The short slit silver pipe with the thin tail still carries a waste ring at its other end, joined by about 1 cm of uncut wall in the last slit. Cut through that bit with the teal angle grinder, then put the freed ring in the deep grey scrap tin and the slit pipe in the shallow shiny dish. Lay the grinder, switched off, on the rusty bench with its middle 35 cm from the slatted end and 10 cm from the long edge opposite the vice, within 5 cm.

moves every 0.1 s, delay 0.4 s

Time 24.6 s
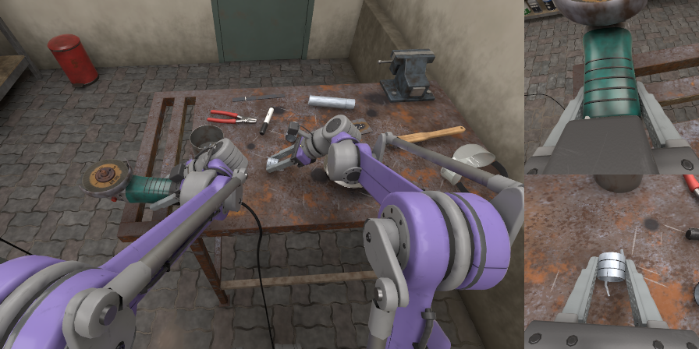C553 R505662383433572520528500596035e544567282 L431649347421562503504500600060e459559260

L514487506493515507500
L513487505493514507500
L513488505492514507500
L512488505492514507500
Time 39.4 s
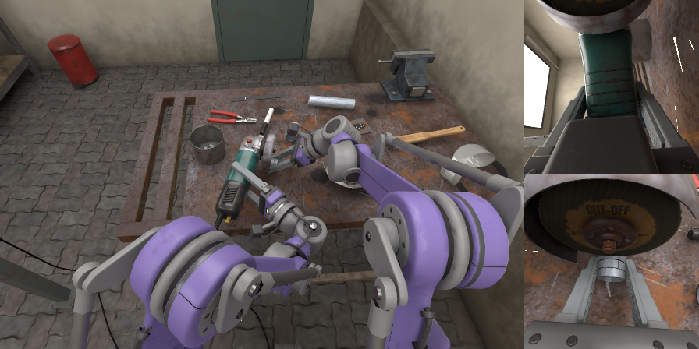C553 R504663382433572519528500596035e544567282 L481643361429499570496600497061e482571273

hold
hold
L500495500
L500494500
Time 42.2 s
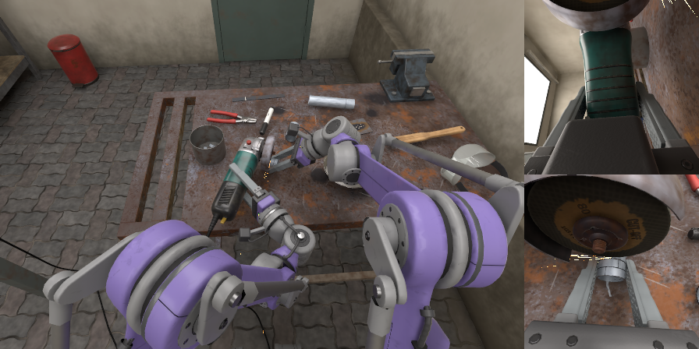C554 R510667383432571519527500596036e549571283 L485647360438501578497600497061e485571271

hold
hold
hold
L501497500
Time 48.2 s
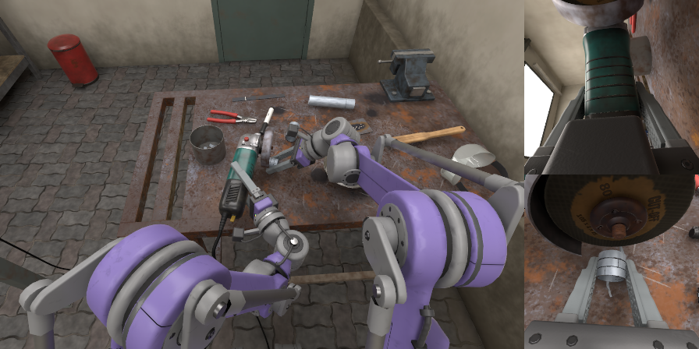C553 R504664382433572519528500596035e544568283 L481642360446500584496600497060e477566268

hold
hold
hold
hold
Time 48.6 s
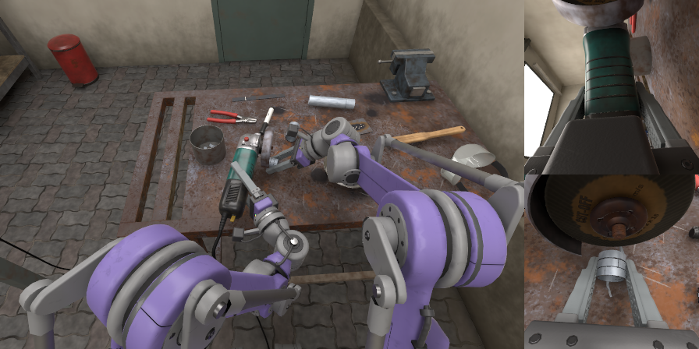C553 R504664382433572519528500596035e544568283 L481642360446500584496600497060e477566268

hold
hold
hold
hold
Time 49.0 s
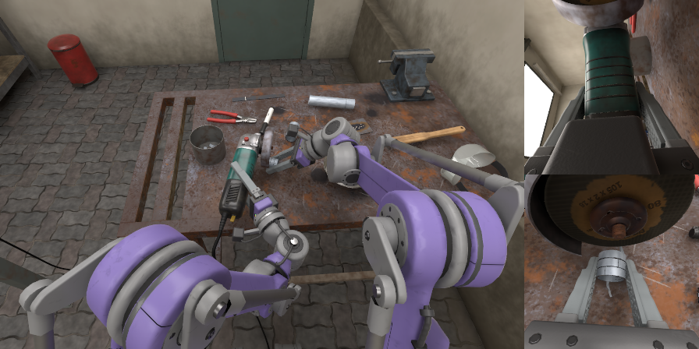C553 R504664382433572519528500596035e544568283 L481642360446500584496600497060e477566268

hold
hold
L500498499502503500500
L499498498502506500500
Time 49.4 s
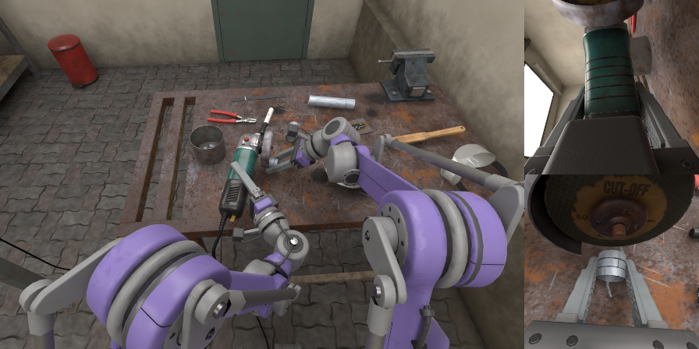C553 R504664382433572519528500596035e544568283 L481642360446500584496600497060e477566268

L498497497502507500500
L498497497501506500500
L500499498
L500500499
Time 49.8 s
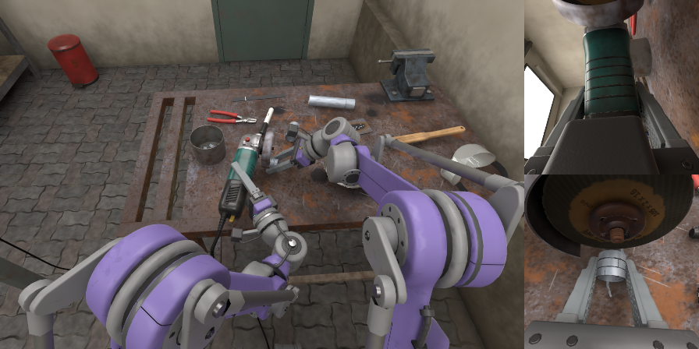C554 R510667383433572519528500596035e549571283 L486646360449500586495600498060e482569268

L501501500502500499500
L500501500
hold
L500498499
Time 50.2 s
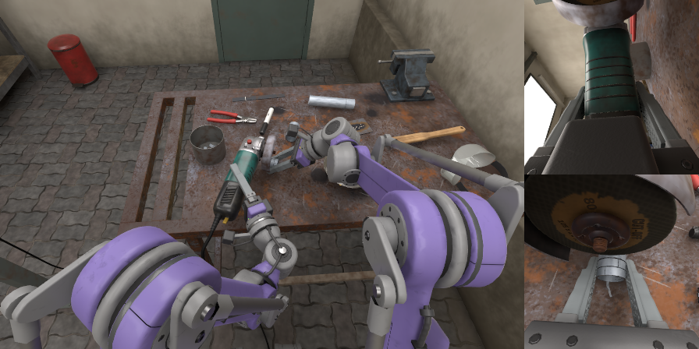C553 R505664382433572519528500596035e544568283 L480643359455500589494600498060e475565268

L501497499
hold
hold
L501498499
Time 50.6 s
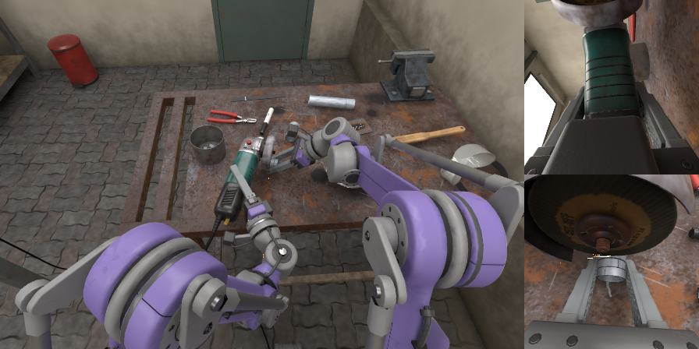C553 R504664382433572519528500596035e544568282 L480644359455499590495600499060e476566269

hold
hold
hold
hold
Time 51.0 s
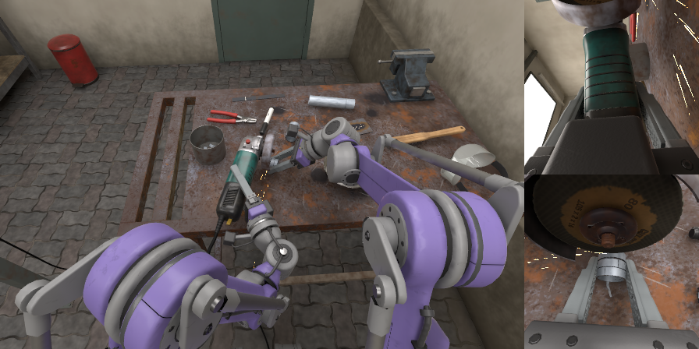C553 R505664382433572519528500596035e544568282 L480644359455499589495600499060e476566269

L501497499
hold
L501494500501501500500
L501492500
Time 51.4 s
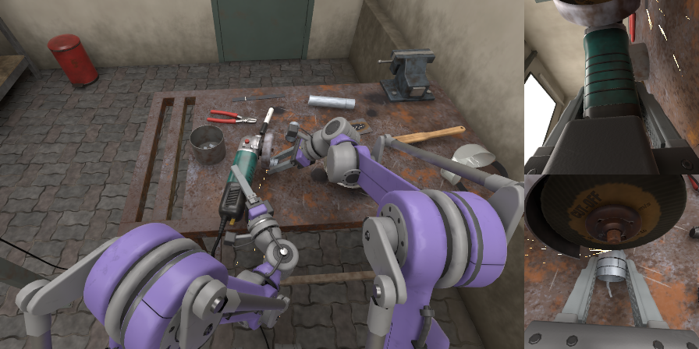C554 R510667383433571519528500596036e549571283 L486647359455499589495600499060e482569269

L500493499
hold
hold
L500497500
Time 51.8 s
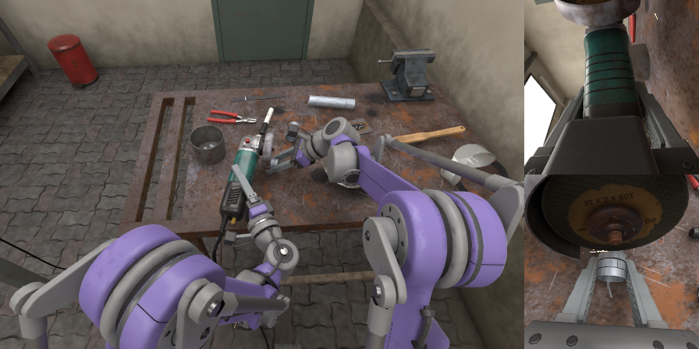C554 R510667383433572519528500596035e549571283 L486646359456499590494600498060e481569268

hold
hold
hold
hold
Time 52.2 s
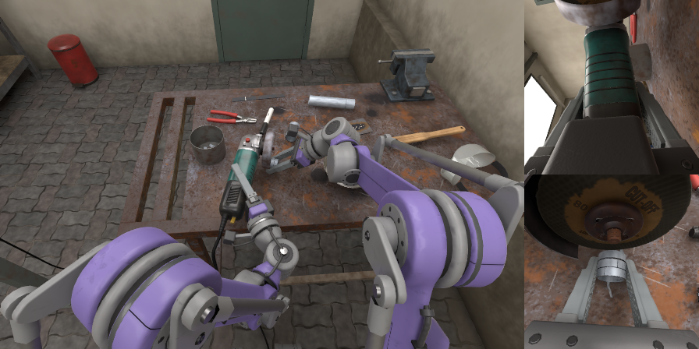C554 R510667383433572519528500596035e549571283 L486646359456499590494600498060e480568267

hold
hold
hold
hold
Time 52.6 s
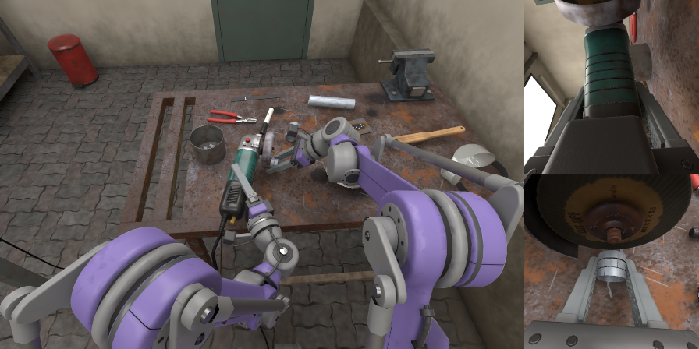C553 R505664382433572519528500596035e544568283 L481642359456499590494600498060e475565267

hold
hold
L499497499502503500500
L498498499502505500500
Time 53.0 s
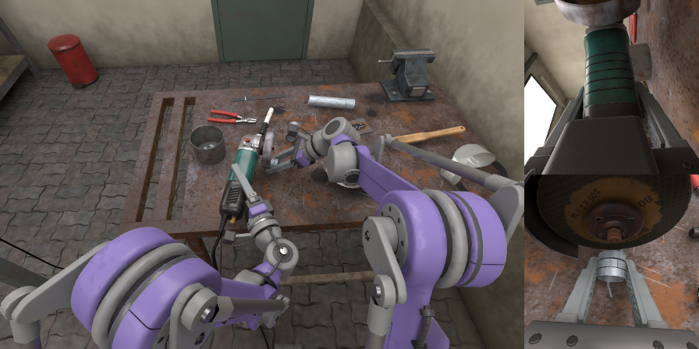C553 R505664382433572519528500596035e544568283 L481642359456499590494600498060e475565267

L497498498502505500500
L497498498502505500500
L498500498
L500501499
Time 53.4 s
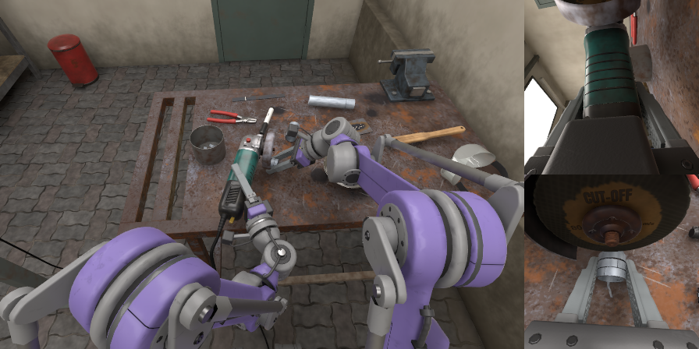C554 R510667383433572519528500596035e549571283 L486646359459499591494600498060e480568267

L501501500
L500500500
L500499500500501500500
hold
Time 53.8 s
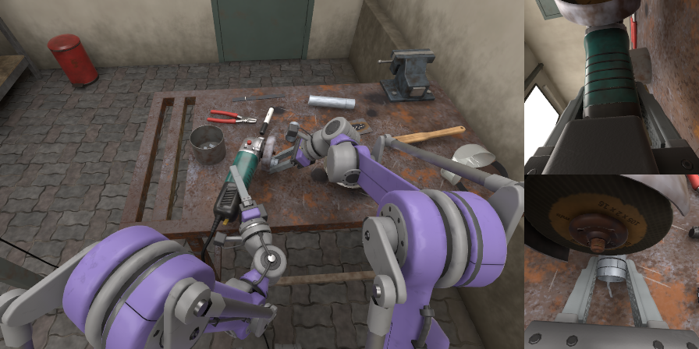C553 R505664382433572519528500596035e544568283 L480643358464498593493600499060e473564267

hold
hold
hold
hold
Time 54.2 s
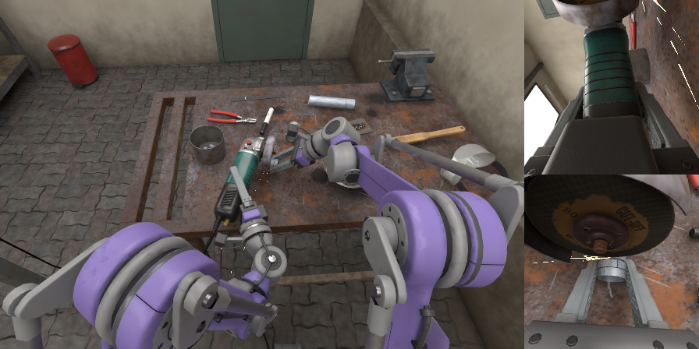C553 R505664382433572519528500596036e544568283 L480644358464498593493600500060e474565269

hold
hold
L500498499
L499498498
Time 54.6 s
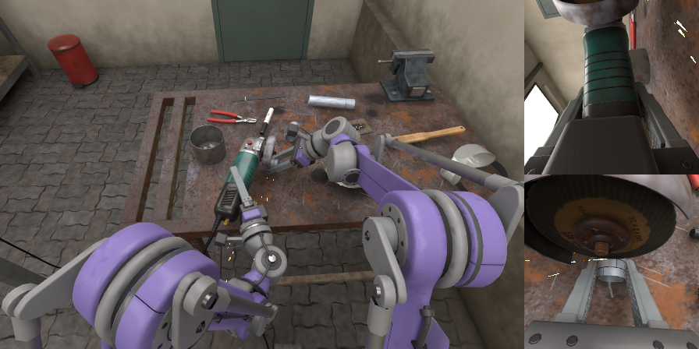C553 R504664382433572519527501596036e544568283 L480644358464498593494600500060e474565269

hold
L500498499
L500499499
hold
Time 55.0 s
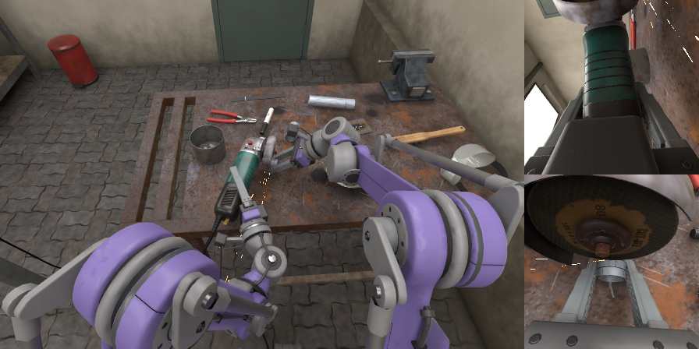C553 R504664382433572519528500596036e544568283 L480644358464498593494600500060e474565269

hold
hold
hold
L500500500500500501500
